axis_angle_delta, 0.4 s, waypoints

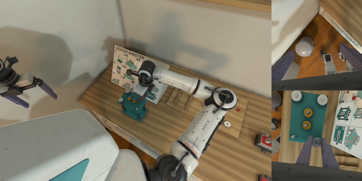R 437 -275 198, 11 9 -99, 64 -77 0, 24. L 509 222 348, 0 0 -100, 0 -100 0, 128. Base. Camera 44 -180 890, 54 -8 -84, -30 -95 -10

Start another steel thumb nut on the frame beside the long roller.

right position: 0.2 0.1 -1.0; rotation: 0.30 -0.88 -0.37 0.1; gripper: 0.0
left position: 0.0 0.0 0.0
base: 0.0 0.0 0.0
